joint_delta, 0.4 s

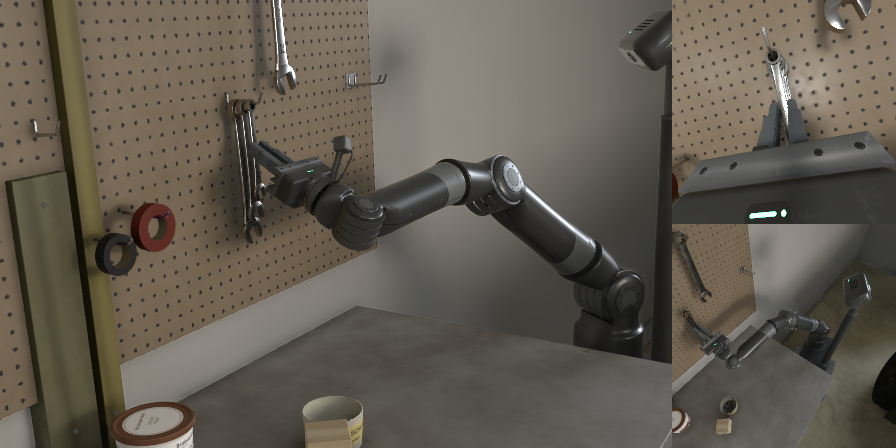R joints -48 44 35 55 37 -88 95, 553 599 419, 86 -15 49, -18 -98 0, 12. Camera -158 1784 619, 42 -87 -24, -90 -43 -5

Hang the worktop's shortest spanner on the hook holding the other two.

R501503500498499500505522
